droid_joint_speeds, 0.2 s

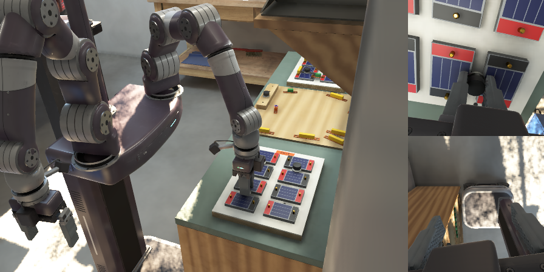R joints 80 -5 28 129 1 29 -1, 102 -423 158, 0 1 -100, -99 -17 0, 94. L joints -30 31 32 85 0 31 30, 420 -17 52, 0 0 -100, 1 -100 0, 24. Torso joints 730. Base. Camera 680 -792 782, -37 75 -56, 91 40 -7

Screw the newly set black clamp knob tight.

[0.00, 0.00, 0.00, 0.00, 0.00, 0.00, 0.00, 0.00, -0.02, 0.01, -0.01, -0.02, -0.07, 0.02, -2.02, 0.87, 0.000, 0.000, 0.000, 0.00]
